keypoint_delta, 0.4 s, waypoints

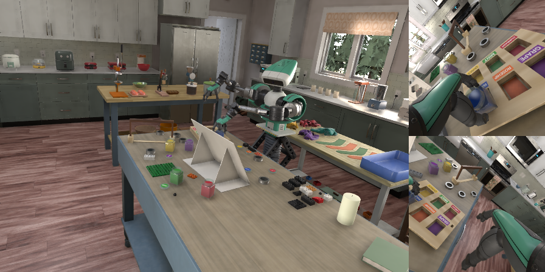R 99 529 2296, 0 100 0, -90 0 -44, 96, tips 15 -12 123, 23 106 124, 6 106 125, -10 40 66, -21 39 60. L 170 701 2020, 0 100 -2, 95 0 32, 65, tips 16 -7 124, 24 -87 125, 6 -87 126, -10 -42 58, -22 -40 53. Base. Camera 770, 3 34 94, 100 -8 0

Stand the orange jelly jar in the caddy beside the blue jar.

R500500500t500500500i500500500m500500500r499500500l500500500 L500489499497501499505501502t499500500i500501500m500501500r500501507l501502506 B500500500
